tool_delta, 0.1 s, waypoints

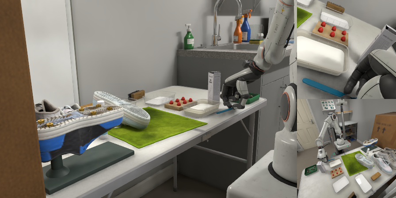R 351 360 1204, -12 99 -7, -49 0 87, 0, tips 24 53 154, 26 78 156, 9 62 99, -14 58 88, -30 57 79. Base. Camera 1072, -1 24 97, 100 3 0

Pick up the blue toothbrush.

R505500466500500499500t501508496i501493497m500500495r500502496l500501497 B500500500
